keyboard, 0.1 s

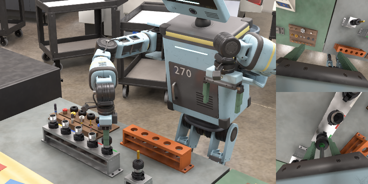R -123 876 1526, 0 100 0, -4 0 100, 41. L 284 620 1320, 0 100 0, -76 0 65, 110. Base. Camera 1021, 0 40 92, 100 0 0

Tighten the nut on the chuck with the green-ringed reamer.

R> e6 z13
